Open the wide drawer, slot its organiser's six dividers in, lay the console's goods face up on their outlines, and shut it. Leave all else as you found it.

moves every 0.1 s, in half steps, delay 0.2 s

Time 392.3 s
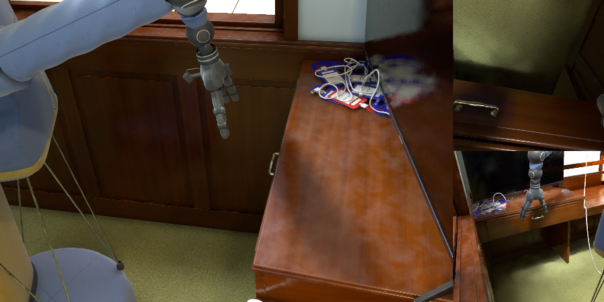C538 R484738606521598498508500600152t500408677i515591678m485591678e472598514

hold
hold
hold
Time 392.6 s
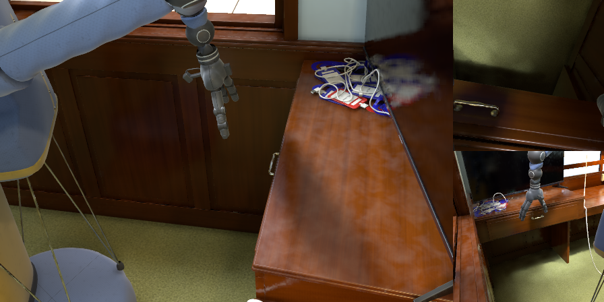C538 R484738606520598498508500600152t500408677i515591678m485591678e472598514

done
